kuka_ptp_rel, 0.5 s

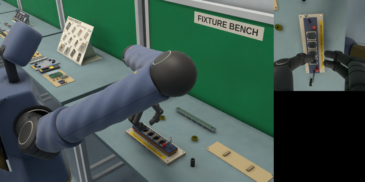R joints 137 43 -118 136 -71 27 -1, 527 -199 116, 1 -1 -100, -100 -2 -1, 24, tips 0 -24 159, 15 22 160, -15 22 160. Torso joints 466. Base. Camera -38 -1177 927, 41 77 -49, 87 -50 -5

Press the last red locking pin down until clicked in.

PTP_REL {A1 -3.20, A2 -9.79, A3 5.23, A4 -0.73, A5 3.92, A6 -0.23, A7 34.49}
GRIP(24.2)
